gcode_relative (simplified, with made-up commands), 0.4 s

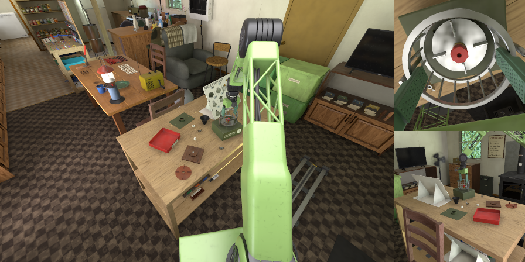R 929 -186 173, 0 0 -100, 34 -94 0, 98. Base. Head -8 43. Camera 22 183 892, 72 -10 -68, -14 -99 0

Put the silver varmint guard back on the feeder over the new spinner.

G91 G1 X0.5 Y0.0 Z-10.6 A0.0 B0.0 C0.0 S100.8
